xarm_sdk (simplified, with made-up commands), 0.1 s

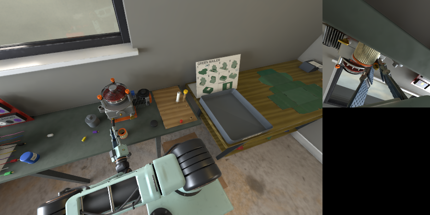R 411 293 848, 99 9 12, 3 70 -71, 18. Base. Camera -12 110 1537, 58 -20 -79, -33 -94 0
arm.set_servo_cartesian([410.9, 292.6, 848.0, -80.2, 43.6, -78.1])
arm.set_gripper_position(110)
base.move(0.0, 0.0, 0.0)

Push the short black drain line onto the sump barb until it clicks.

arm.set_servo_cartesian([427.7, 292.0, 849.0, -80.3, 43.6, -78.0])
arm.set_gripper_position(0)
